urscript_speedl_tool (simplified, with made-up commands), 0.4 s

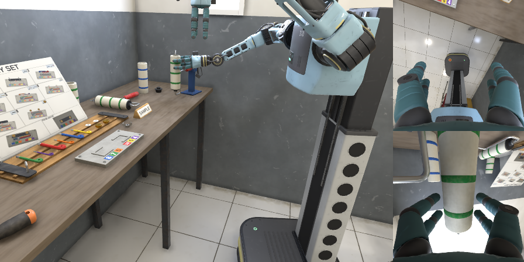R -101 254 1479, -99 11 3, -3 1 -100, 63, tips 18 -40 131, 19 39 131, -19 39 131, -19 -40 131. L 14 66 977, 0 100 0, 4 0 100, 112, tips 19 66 131, 19 -66 131, -19 -66 131, -19 66 131. Base. Camera 1260, 1 40 91, 100 -3 0

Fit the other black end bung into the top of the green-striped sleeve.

right: speedl(in_tool([0.000, 0.000, 0.000, 0.00, 0.00, 0.00]), a=5)
right: rq_move(32)
right: set_thumb([0.001, -0.016, 0.000])
right: set_index([0.000, 0.015, 0.001])
right: set_middle([0.000, 0.016, 0.000])
right: set_ring([0.000, -0.015, 0.000])
left: speedl(in_tool([0.000, 0.000, 0.000, 0.00, 0.00, 0.00]), a=5)
left: rq_move(0)
left: set_thumb([0.000, 0.000, 0.000])
left: set_index([0.000, 0.000, 0.000])
left: set_middle([0.000, 0.000, 0.000])
left: set_ring([0.000, 0.000, 0.000])
set_base([0.000, 0.000, 0.000])
